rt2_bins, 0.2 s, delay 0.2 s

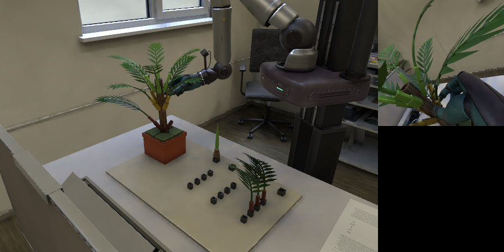R 468 -199 271, 78 49 -38, 51 -86 -6, 2, tips 15 34 125, 16 58 126, 6 45 63, -10 43 56, -22 42 51. Base. Camera 666 879 673, -22 -86 -45, -97 25 -1

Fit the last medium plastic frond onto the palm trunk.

0 128 128 128 128 128 128 224 128 127 128 128 130 128 128 126 132 128 128 131 127 128 130 128 128 128
